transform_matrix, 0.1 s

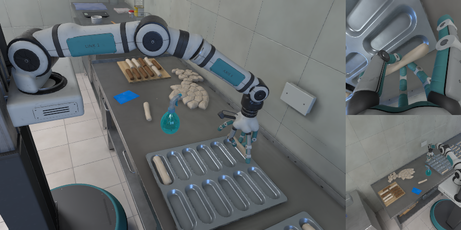R 732 -258 818, 0 0 -100, 100 -4 0, 22, tips 0 -19 146, 99 -32 139, 11 15 146, -11 15 146, -101 -33 139. Base. Camera 121 -796 1467, 39 72 -58, 90 -42 8
matrix: 0.038 0.999 -0.002 0.732 0.999 -0.038 0.000 -0.258 0.000 -0.002 -1.000 0.818; gripper: 0.022; thumb: 0.000 -0.019 0.146; index: 0.099 -0.032 0.139; middle: 0.011 0.015 0.146; ring: -0.011 0.015 0.146; little: -0.101 -0.033 0.139
base: 0.000 0.000 0.000

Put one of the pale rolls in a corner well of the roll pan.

matrix: 0.038 0.999 0.000 0.732 0.999 -0.038 -0.001 -0.259 -0.001 0.000 -1.000 0.800; gripper: 0.007; thumb: 0.000 -0.015 0.144; middle: 0.010 0.012 0.145; ring: -0.010 0.012 0.145
